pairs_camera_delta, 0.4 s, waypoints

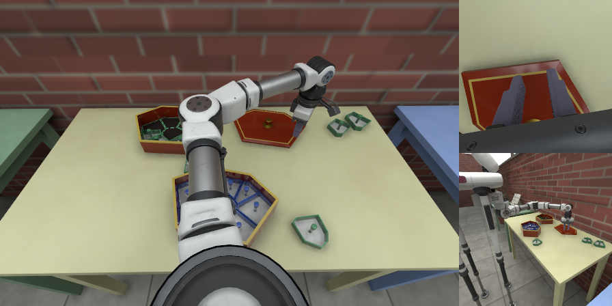R 245 -81 741, 0 65 76, -51 65 -56, 28. Base. Head 0 50. Camera 584, 0 -65 -76

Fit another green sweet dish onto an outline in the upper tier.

position x=+1 y=+0 z=+0 | base forward=+5 left=-13 turn_left=+0.0 | head pan=-0.9 tilt=+0.0
